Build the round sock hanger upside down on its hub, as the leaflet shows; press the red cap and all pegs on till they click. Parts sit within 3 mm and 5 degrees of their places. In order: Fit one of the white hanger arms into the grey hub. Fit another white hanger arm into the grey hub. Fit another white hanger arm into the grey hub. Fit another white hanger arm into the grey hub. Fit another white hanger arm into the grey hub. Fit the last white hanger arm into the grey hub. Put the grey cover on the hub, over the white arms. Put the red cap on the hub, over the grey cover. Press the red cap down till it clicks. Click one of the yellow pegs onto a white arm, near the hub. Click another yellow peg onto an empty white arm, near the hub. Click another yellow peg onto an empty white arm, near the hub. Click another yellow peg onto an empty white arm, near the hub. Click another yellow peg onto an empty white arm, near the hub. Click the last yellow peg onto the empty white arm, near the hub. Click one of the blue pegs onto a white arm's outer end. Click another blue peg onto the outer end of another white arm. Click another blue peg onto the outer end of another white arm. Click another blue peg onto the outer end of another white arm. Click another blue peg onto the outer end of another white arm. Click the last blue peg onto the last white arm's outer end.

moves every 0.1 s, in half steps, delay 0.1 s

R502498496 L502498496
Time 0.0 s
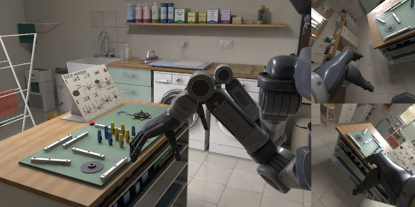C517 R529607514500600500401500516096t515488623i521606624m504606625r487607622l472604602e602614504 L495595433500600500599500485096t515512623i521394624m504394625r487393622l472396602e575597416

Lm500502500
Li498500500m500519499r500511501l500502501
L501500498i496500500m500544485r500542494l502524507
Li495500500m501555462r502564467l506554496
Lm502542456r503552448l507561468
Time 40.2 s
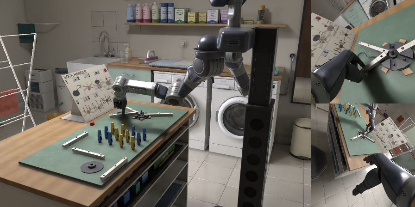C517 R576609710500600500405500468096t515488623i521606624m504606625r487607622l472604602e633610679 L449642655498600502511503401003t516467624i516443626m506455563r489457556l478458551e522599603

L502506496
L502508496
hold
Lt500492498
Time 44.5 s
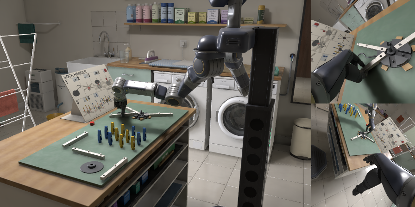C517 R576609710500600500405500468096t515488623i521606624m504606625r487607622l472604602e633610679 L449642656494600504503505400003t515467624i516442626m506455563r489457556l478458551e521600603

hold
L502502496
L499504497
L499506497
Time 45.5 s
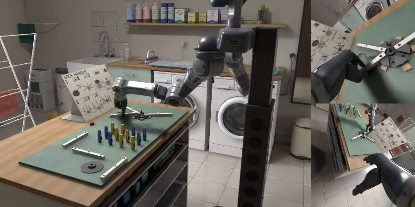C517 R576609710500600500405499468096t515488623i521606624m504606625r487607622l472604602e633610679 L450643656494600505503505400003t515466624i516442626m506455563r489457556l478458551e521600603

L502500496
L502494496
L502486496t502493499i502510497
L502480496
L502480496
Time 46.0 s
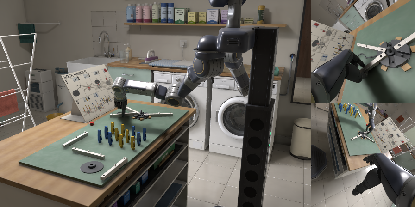C517 R576609710500600500405500468096t515488623i521606624m504606625r487607622l472604602e633610679 L450641656495600504503504400004t516467624i516443626m506455563r489457556l478458551e521600603

L501486498t501491497
L501492498
hold
hold
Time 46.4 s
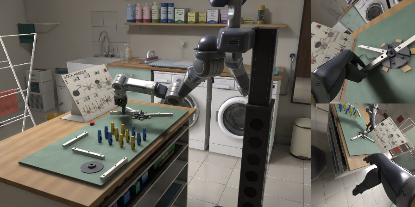C517 R576609710500600500405500468096t515488623i521606624m504606625r487607622l472604602e633610679 L450639656494600504503504400004t516467624i517443626m506455563r489457556l478458551e521599604

hold
hold
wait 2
L498506499501502503500
L498512499500504504500
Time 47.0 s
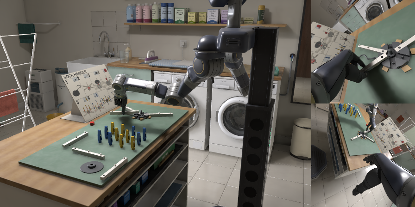C517 R576609710500600500405500468096t515488623i521606624m504606625r487607622l472604602e633610679 L449639656494600504502505400004t516467624i517443626m506455563r489457556l478458551e521599603

L499512497
L501508498
L501506498502490501500
L502502496502480501500
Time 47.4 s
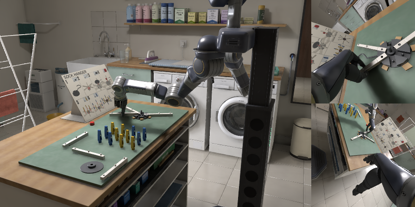C517 R576609710500600500405500468096t515488623i521606624m504606625r487607622l472604602e633610679 L449641656492600504504505400004t516467624i517443626m506455563r489457556l478458551e522600603

L502500496500478500500
L501498498500480500500
L501502498500494500500
L501504498500508500500
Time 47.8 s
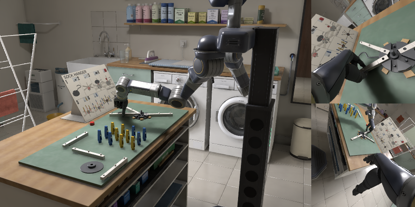C517 R576609710500600500405500468096t515488623i521606624m504606625r487607622l472604602e633610679 L449642656492600503516505401003t515467624i517443626m506455563r489457556l478458551e526602603

L501506498500514500500
L502508496500514500500
L500506496
L501504498
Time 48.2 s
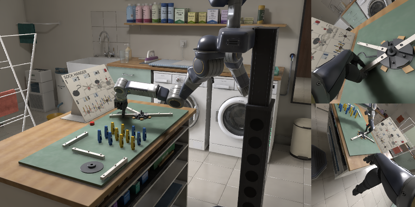C517 R576609710500600500405500468096t515488623i521606624m504606625r487607622l472604602e633610679 L449644656492600504508504400003t516467624i517443626m506455563r489457556l478458551e523602602

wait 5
L502502496
hold
hold
Lt501496499i500504498
L501504498t501500500i500501500
Lt500502500i500499500
L500500496t500501500
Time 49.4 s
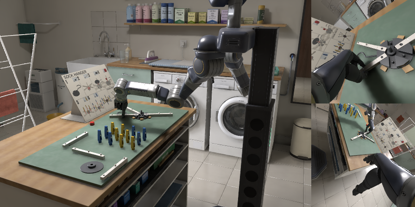C517 R576609710500600500405500468096t515488623i521606624m504606625r487607622l472604602e633610679 L449644656492600504507505400004t515468624i516442626m506455563r489457556l478458551e523602602

L499488493t500503500i500498500e501492507
L495472488500498500500t500504500i500497500
L486450472500490500500t500507500i499491499m500499503r500501502l500500502
L473438449500482500500t500504500i499493499m500500505r500502506l501502505
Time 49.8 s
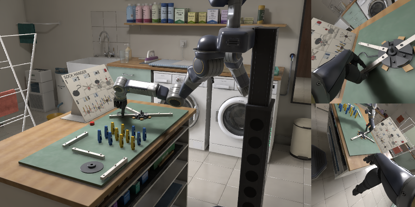C517 R576609710500600500405500468096t515488623i521606624m504606625r487607622l472604602e633610679 L448638653492600503511504401011t515472624i516438626m506455564r489457556l478458551e523600603

L456448425501474498500t500501501m500501504r500501505l501503505
L445470404499466497500m500502507r501503505l501502505
L440488395497464496500m500500504r501502504l500500503e475498487
L440496395497464496500m500499503l500500502e472496485
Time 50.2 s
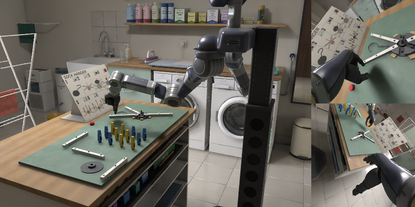C517 R576609710500600500405500468096t515488623i521606624m504606625r487607622l472604602e633610679 L438631637493600502531504405014t515474625i515433625m506457570r490460562l478461557e520600602

L440498395499462497500m500500502r500500502l500500502e469496481
L440500395499462497500m500501503r500499502l501501502e466494479
L440498395499462497500m500500502e460492477
L439498394501462498500m500500502e459488476
